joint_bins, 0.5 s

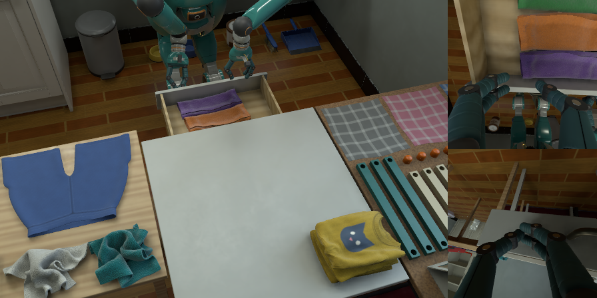R joints 145 32 -134 143 47 -85 63, 429 -151 727, 68 -23 -69, 10 97 -23, 0, tips 0 -5 145, 12 4 147, -12 5 146. L joints 140 56 -102 100 -70 74 -23, 519 92 819, -1 0 -100, 0 -100 0, 43, tips 0 31 145, 12 -29 147, -12 -29 146. Torso joints 308. Base. Camera 1729 -359 1993, -58 19 -79, 28 96 2

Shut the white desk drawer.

112 115 123 123 114 108 144 0 128 128 128 128 128 128 128 128 128 128 128 128 128 128 128 128 87 128 128 128 128 128 128 128 128 128 128 128 128 128
